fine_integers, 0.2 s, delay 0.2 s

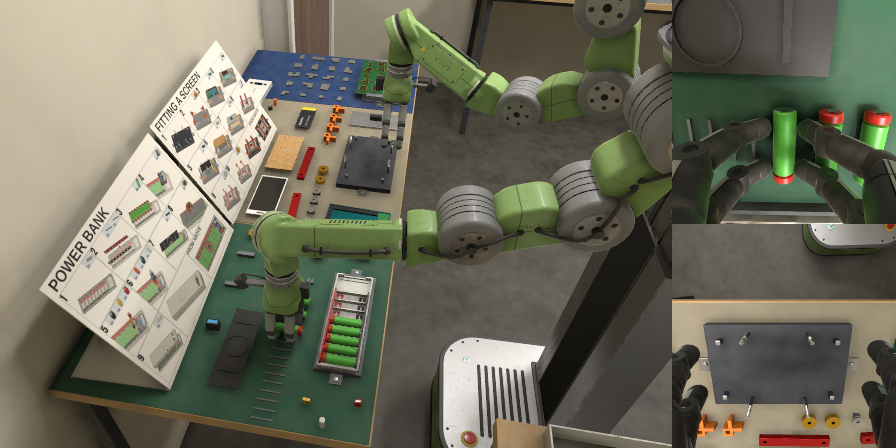R 446 -335 138, 0 0 -100, 0 100 0, 126, tips 18 -74 147, 18 74 147, -18 74 147, -18 -74 147. L 610 224 19, 0 0 -100, -3 -100 0, 20, tips 18 18 147, 18 -18 147, -18 -18 147, -18 16 146. Base. Camera 433 826 899, 10 -71 -69, -99 -15 1
44618,-33469,13819,-7,-31403,3,12610,1842,-7385,14667,1842,7367,14673,-1842,7366,14673,-1842,-7366,14673,60988,22442,1873,-31389,417,32,2001,1822,1801,14657,1842,-1800,14658,-1842,-1794,14669,-1842,1640,14611,0,0,0

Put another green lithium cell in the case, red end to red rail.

44645,-33472,13807,-6,-31401,3,12610,1842,-7381,14669,1842,7362,14675,-1842,7362,14675,-1842,-7362,14675,60980,22437,1756,-31374,414,24,0,1822,1468,14665,1842,-1526,14673,-1842,-1526,14686,-1842,1599,14630,9,-20,-1
